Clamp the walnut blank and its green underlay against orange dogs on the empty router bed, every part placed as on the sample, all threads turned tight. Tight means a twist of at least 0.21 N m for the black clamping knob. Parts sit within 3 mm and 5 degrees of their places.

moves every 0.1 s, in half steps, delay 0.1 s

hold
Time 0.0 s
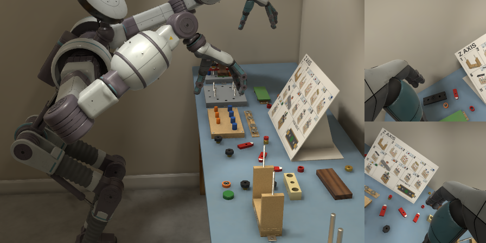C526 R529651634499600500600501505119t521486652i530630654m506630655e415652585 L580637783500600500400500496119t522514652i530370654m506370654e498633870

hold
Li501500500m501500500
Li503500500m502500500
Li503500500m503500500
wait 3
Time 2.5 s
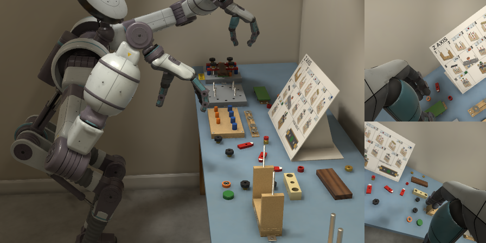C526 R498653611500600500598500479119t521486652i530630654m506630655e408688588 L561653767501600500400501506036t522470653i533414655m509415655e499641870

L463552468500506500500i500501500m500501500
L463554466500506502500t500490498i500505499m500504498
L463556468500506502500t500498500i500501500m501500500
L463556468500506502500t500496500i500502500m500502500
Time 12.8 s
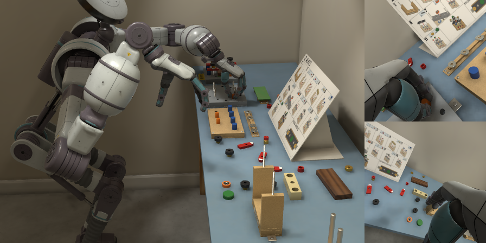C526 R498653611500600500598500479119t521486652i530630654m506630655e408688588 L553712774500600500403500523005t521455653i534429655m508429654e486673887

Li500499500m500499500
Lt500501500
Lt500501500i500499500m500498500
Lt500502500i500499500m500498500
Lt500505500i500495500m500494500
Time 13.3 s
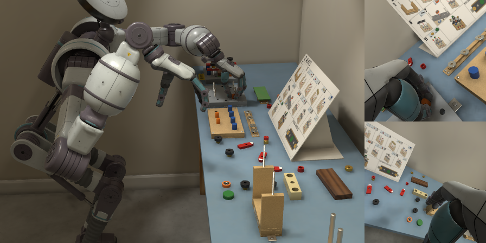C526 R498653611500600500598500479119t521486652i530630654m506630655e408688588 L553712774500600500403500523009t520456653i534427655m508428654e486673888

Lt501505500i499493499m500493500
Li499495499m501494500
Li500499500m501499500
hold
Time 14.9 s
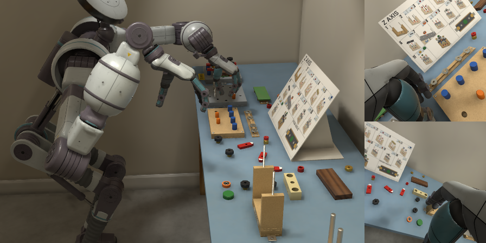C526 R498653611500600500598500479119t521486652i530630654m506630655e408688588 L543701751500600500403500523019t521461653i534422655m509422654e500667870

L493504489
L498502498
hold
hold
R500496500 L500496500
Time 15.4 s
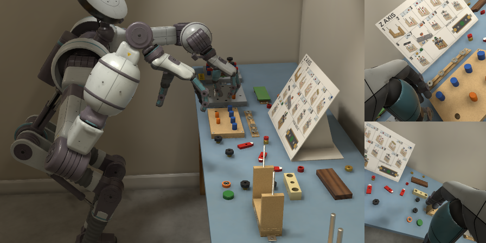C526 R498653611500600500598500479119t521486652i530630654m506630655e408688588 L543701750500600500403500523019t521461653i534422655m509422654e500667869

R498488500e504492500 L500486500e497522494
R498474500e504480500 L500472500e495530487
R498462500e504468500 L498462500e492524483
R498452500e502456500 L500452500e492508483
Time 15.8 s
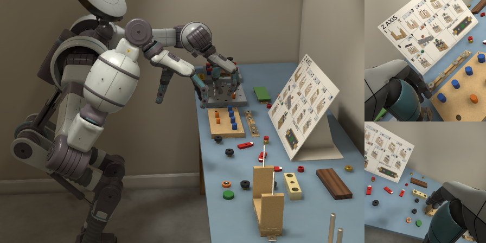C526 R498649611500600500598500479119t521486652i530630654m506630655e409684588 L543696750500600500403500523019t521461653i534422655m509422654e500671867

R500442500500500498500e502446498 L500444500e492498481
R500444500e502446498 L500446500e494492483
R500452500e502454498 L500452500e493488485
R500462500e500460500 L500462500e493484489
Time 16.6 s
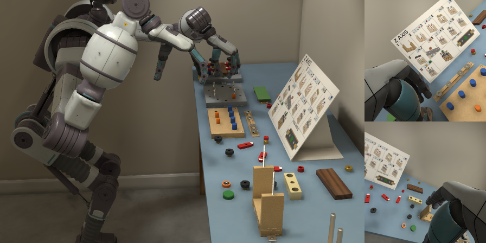C526 R498629611501600500598499479119t521486652i530630654m506630655e409665588 L543676750500600500403500523019t521461653i534422655m509422654e497666861

R500456500e500458500 L500456498e493478489
R500456500e500456500 L500456500e493478489
R500456500e502456500 L500458500e491480487
R500456500e502456500 L500458500e491480487
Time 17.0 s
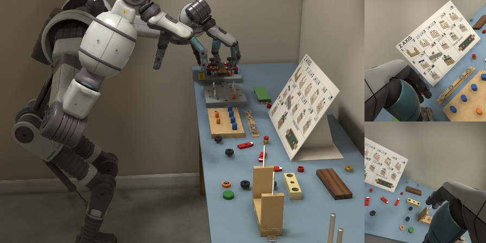C526 R498620611501600500598499479119t521486652i530630654m506630655e410656588 L543667750500600500403500523019t521461653i534422655m509422654e495661859

R502458502e502458500 L500458500e489482485
R502464500e500462502 L500464500e487488485
R502472500e500472504 L500474500e483494486
R502488500500500502500e502484504 Le485510485
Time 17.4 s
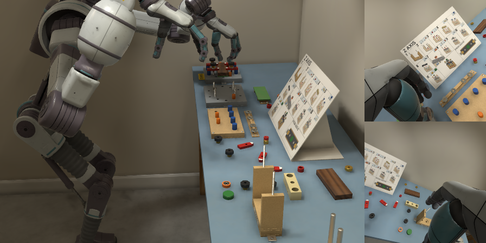C526 R498612611501600500598499479119t521486652i530630654m506630655e410648588 L543659750500600500403500523019t521461653i534422655m509422654e493658855

hold
L500504498500500502500
hold
hold
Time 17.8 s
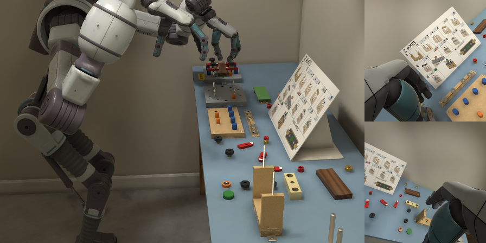C526 R498612611500600500598500479119t521486652i530630654m506630655e410647588 L543660750499600500403499523019t521461653i534422655m509422654e492660854

hold
L500484500t500502500i500498500m500499500
L500474500500502500500e510474503
L497478494500504500500i500499500e511464509
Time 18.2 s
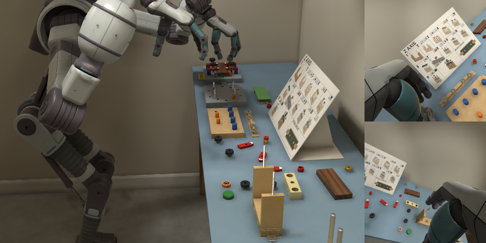C526 R498612611500600500598500479119t521486652i530630654m506630655e410647588 L542657750500600500403500524021t521463653i534421655m509421654e493658854

L495496489500508498500e505474511
L490522479500514500500e498500504
L487546471500518500500e492522499
L482570460500524500500e486538497
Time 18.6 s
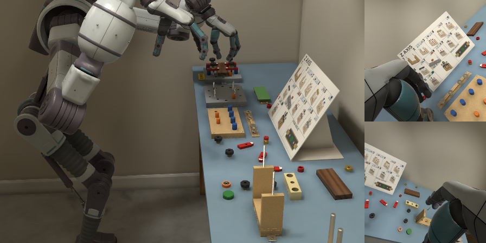C526 R498612611500600500598500479119t521486652i530630654m506630655e410647588 L541661746500600500405500532022t521463653i534421655m509421654e493657855

L480582456500528500500e482546496
L478590454498530500500e478552496
L478594454498530500500e473564489
L480596456498528500500e471566487
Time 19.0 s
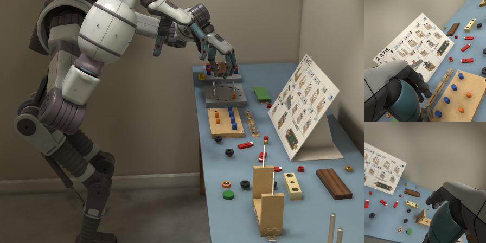C526 R498612611500600500598500479119t521486652i530630654m506630655e410647588 L537679736500600501414500551022t521463653i534421655m509421654e489667853

R500500500 L482594458498526500500
L482590462498524500500
L483580466500522500500
L488564475500516500500
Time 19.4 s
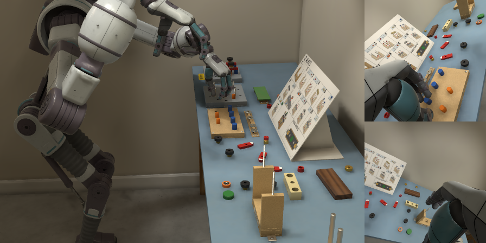C526 R498612611500600500598500479119t521486652i530630654m506630655e410647588 L533697728500600501424500565022t521463653i534421655m509421654e484677851

L492544483498512500500
L497522492
hold
L500500500
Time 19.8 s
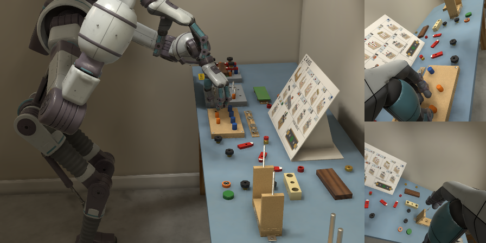C526 R498612611500600500598500479119t521486652i530630654m506630655e410647588 L532703726500600500428500569022t521463653i534421655m509421654e482680850

hold
L500502500
L502512502
L502524502
L500534502
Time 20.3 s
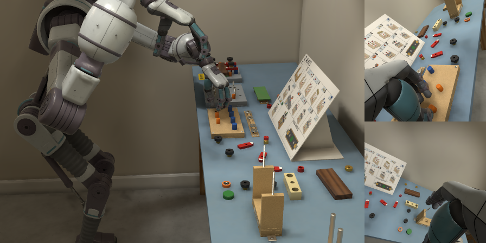C526 R498612611500600500598500479119t521486652i530630654m506630655e410647588 L532705726500600500427500569022t521463653i534421655m509421654e481681851

L500538502
L500530500
L500520500
L500510500e500498502
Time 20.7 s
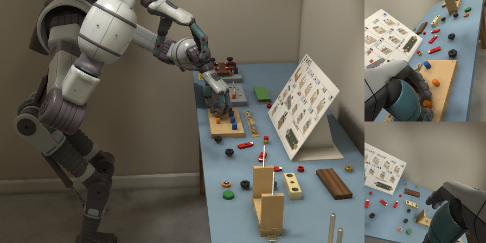C526 R498612611500600500598500479119t521486652i530630654m506630655e410647588 L532712726500600500427500569022t521463653i534421655m509421654e479684851

L500508500
hold
hold
hold
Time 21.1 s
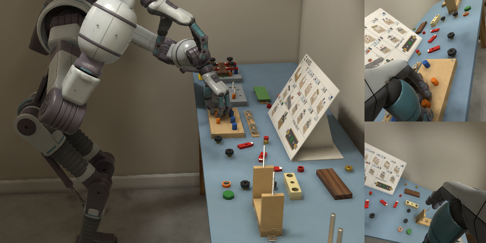C526 R498612611500600500598500479119t521486652i530630654m506630655e410647588 L532713726500600500427500569022t521463653i534421655m509421654e479684851

Lt500498500i500502500m500501500
Lt500495500i500505500m500504500
Li500505500
Lt500496500i500506500m500504500
Lt500496500i500506500m500504500
Lt500496500i500506500m500504500
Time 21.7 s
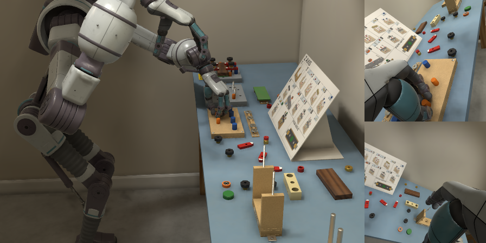C526 R498612611500600500598500479119t521486652i530630654m506630655e410647588 L532713726500600500427500569011t521458653i534428655m509426654e479684851

Lt500499500i500506500m500505500
Lt500498499i499502499m500500499
Lt501494498i499502498m499501499
Lt501490497i499502498m499502498
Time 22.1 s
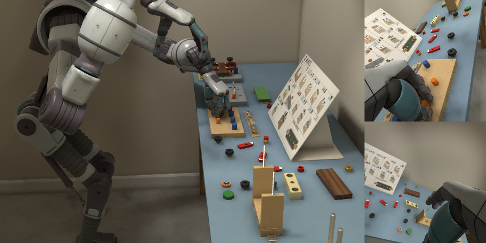C526 R498612611500600500598500479119t521486652i530630654m506630655e410647588 L532712726500600500427500569008t521457653i534431655m509428654e479684851

Lt501494498i499502499m500502499
Lt501496499
hold
hold
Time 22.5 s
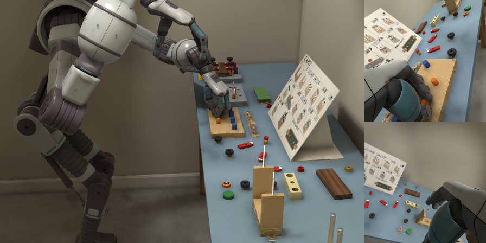C526 R498612611500600500598500479119t521486652i530630654m506630655e410647588 L532713726500600500427500569007t521456653i533430655m509427654e479684851

L500482502
L502464504
L505456515500494500500
L507460529500488500500
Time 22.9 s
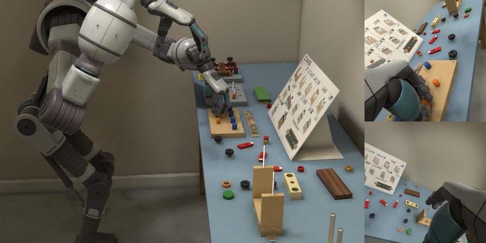C526 R498612611500600500598500479119t521486652i530630654m506630655e410647588 L532708727500600500427500569007t521456653i533430655m509427654e480682852

L515466554500480500500
L521470576500474500500
L523474593502468500500e481484556
L525478599502464500500e478484558
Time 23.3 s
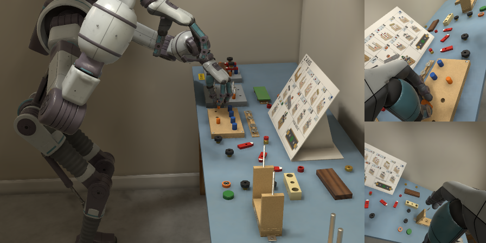C526 R498612611500600500598500479119t521486652i530630654m506630655e410647588 L535701739500600499417501556007t521456653i533430655m509427654e478680860

L528480601500462500500t500495499i500503499e474486558
L526486603500462500500t500494498i500504499m500503499e473490556
L528488603502462500500t500493498e471488551
L526492603502462500500e471490547
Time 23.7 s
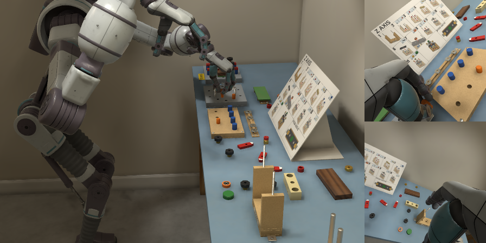C526 R498612611500600500598500479119t521486652i530630654m506630655e410647588 L541697760500600499405501532006t521456653i534431655m509427654e472677872

L528494603502462500500m499504499e470490545
L526500605502462500500e470492545
L528498603502462498500e472488541
L526498603502462500500e472488538
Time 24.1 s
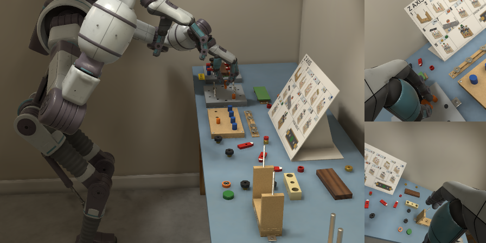C526 R498612611500600500598500479119t521486652i530630654m506630655e410647588 L546696782500600499400500506006t521455653i534431655m509428654e465675882

L525494595502464500500e477488532
L522494584502468500500e481488528
L518506568502474500500
L515516552500480500500
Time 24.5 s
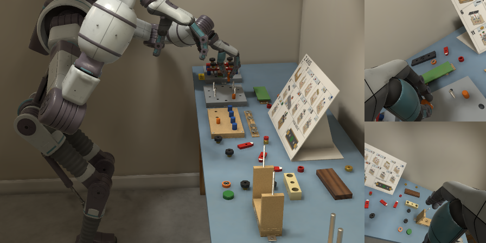C526 R498612611500600500598500479119t521486652i530630654m506630655e410647588 L551696801500600500402500481006t521455653i534431655m509428654e460673888

L510526537502486500500
L507526529502490498500
L502518516
L501508506
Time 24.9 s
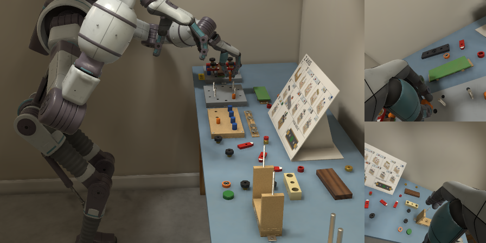C526 R498612611500600500598500479119t521486652i530630654m506630655e410647588 L553700808500600500404500472006t521455653i534431655m509428654e457674889

hold
L500500498
hold
hold
L500500498
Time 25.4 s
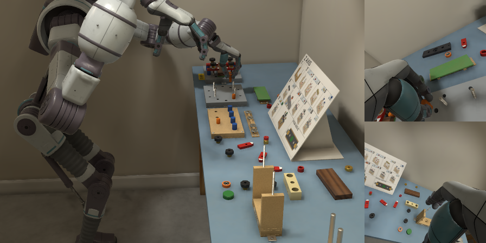C526 R498612611500600500598500479119t521486652i530630654m506630655e410647588 L553701809501600500404501472006t521455653i534431655m509428654e457674889

L502502496
L502506496
L502510498
L500512500
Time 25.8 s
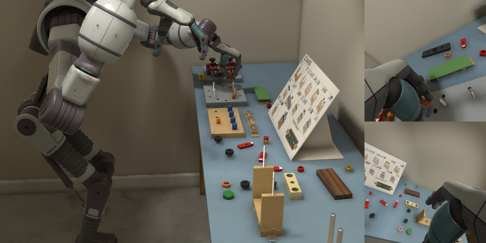C526 R498612611500600500598500479119t521486652i530630654m506630655e410647588 L553702808501600500404501472006t521455653i534431655m509428654e457675889

L500512500
L500512500
L500512500
L500512500
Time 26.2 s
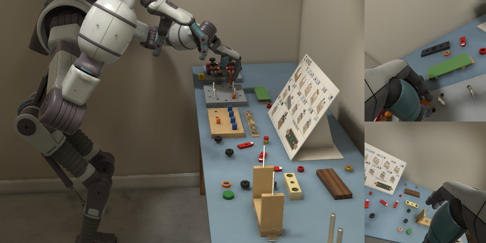C526 R498612611500600500598500479119t521486652i530630654m506630655e410647588 L554704808501600500404501472006t521455653i534431655m509428654e457676889

L500512500
L500512502
L500512502
L500512500
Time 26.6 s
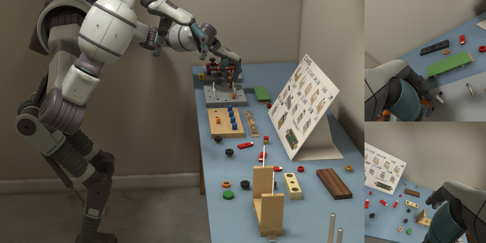C526 R498612611500600500598500479119t521486652i530630654m506630655e410647588 L553707808501600500404501472006t521455653i534431655m509428654e456677889

L500512500
L500512500
L500512500e500498502
L500514500
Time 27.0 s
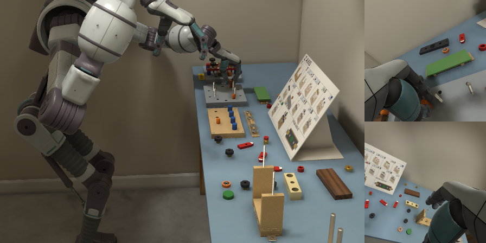C526 R498612611500600500598500479119t521486652i530630654m506630655e410647588 L554709808501600500404501472005t521455652i534432654m508428654e455677889

L500516500
L500500500
L500496498
Lt501495499m500504498
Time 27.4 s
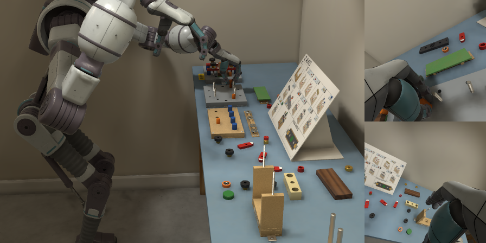C526 R498612611500600500598500479119t521486652i530630654m506630655e410647588 L554709808501600500404501472005t521455652i534432654m508428654e456677889

hold
hold
hold
L500498500
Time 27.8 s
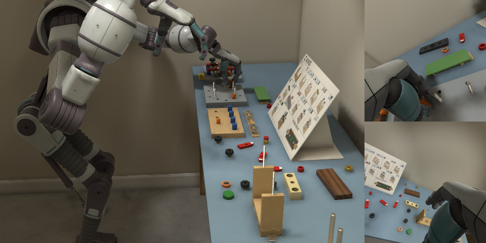C526 R498612611500600500598500479119t521486652i530630654m506630655e410647588 L554709808501600500404501472005t521455653i534432654m508428654e456677889

L500490500
L498470500
L498452500
L500462500
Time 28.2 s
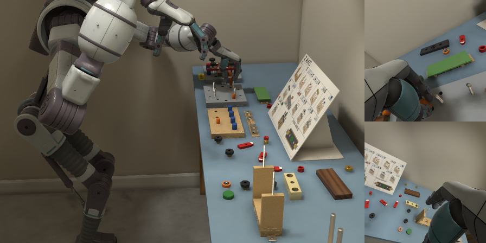C526 R498612611500600500598500479119t521486652i530630654m506630655e410647588 L553703808501600500404501472005t521455653i534432654m508428654e457676889

hold
hold
hold
L497502494512498499500
L495504487522498496500
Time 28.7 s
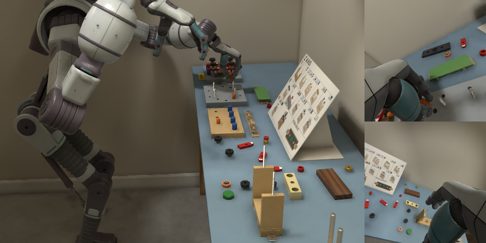C526 R498612611500600500598500479119t521486652i530630654m506630655e410647588 L553702808501600501404501472005t521455653i534432654m508428654e458675888

L495504487518500496500
hold
hold
hold
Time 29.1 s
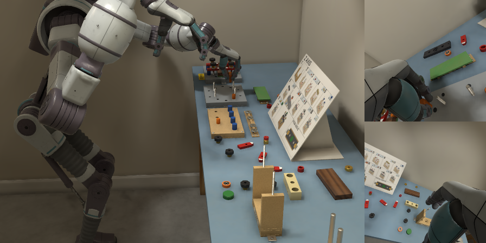C526 R498612611500600500598500479119t521486652i530630654m506630655e410647588 L553702807503599511404506472005t521455653i534432654m508428654e461675886

hold
hold
L500502500
L500506500
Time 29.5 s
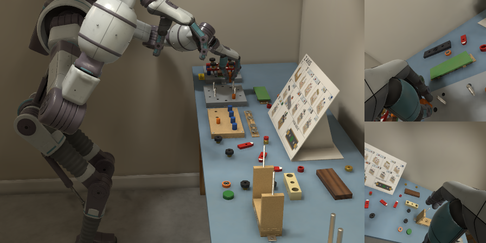C526 R498612611500600500598500479119t521486652i530630654m506630655e410647588 L553702807503599511404506472005t521455653i534432654m508428654e461675886

L500508502
L500510500
L500512500
L500514498
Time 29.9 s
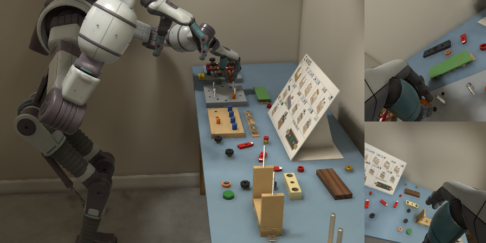C526 R498612611500600500598500479119t521486652i530630654m506630655e410647588 L553704807503599511404506472005t521455653i534432654m508428654e460676886

L500512500
L500510500
L500510502e500496502
L500512500
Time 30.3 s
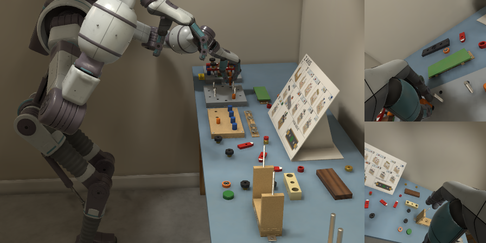C526 R498612611500600500598500479119t521486652i530630654m506630655e410647588 L553707807502599511404506472005t521455653i534432654m508428654e459677886

L500512500
L500514500
L500512500
L500512500
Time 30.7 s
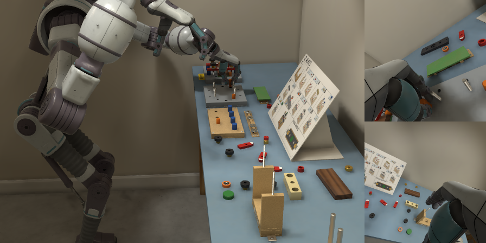C526 R498612611500600500598500479119t521486652i530630654m506630655e410647588 L553709807503599511404506472005t521455653i534432654m508428654e459677886

L500512500
L500514500
L500500500t500494498i499503499
hold
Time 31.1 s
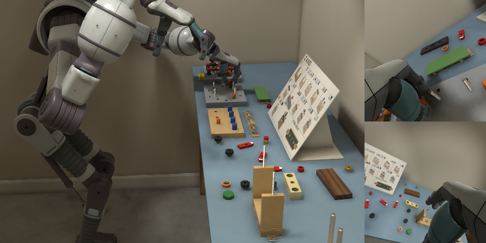C526 R498612611500600500598500479119t521486652i530630654m506630655e410647588 L553710807503599511404506472005t521455653i534432654m508429653e458678886

hold
hold
hold
hold
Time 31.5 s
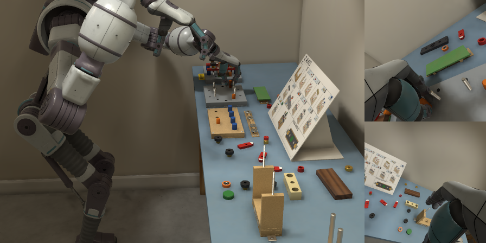C526 R498612611500600500598500479119t521486652i530630654m506630655e410647588 L553710807503599511404506472005t521455653i534432654m508428654e459678886

Lt501493498m500503499
L500502500
L500504500
L500506500
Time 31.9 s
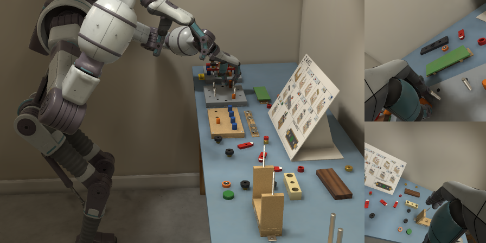C526 R498612611500600500598500479119t521486652i530630654m506630655e410647588 L553710807503599511404506472005t521455653i534432654m508428654e458678886

L500506500
hold
hold
hold
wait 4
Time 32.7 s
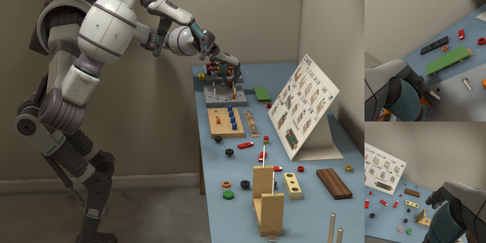C526 R498612611500600500598500479119t521486652i530630654m506630655e410647588 L553710807503599511404506472005t521455653i534432654m508428654e458678886

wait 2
L500502500
L500494500
L500470500
L500448500
L500456500
hold
